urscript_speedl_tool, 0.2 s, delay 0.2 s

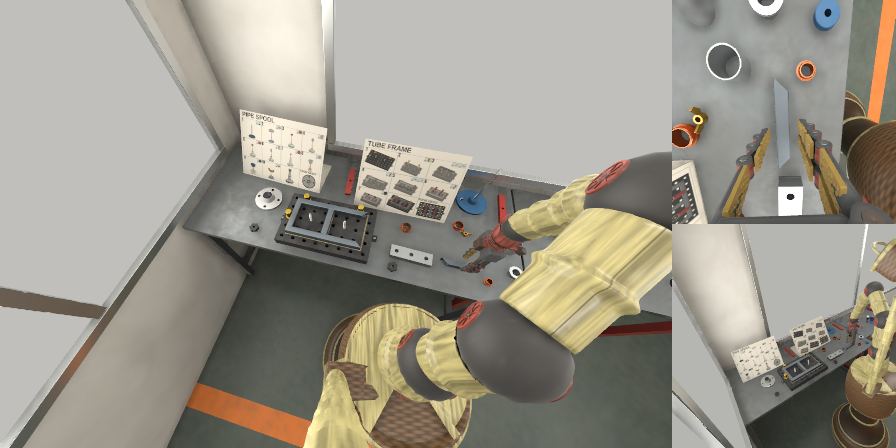R 510 829 297, -1 100 -1, -24 -1 -97, 45. Base. Camera 892, 0 87 49, 100 0 0

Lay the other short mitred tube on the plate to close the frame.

speedl(in_tool([0.012, -0.009, 0.035, 0.00, 0.00, 0.00]), a=5)
rq_move(169)
set_base([0.000, 0.000, 0.00])
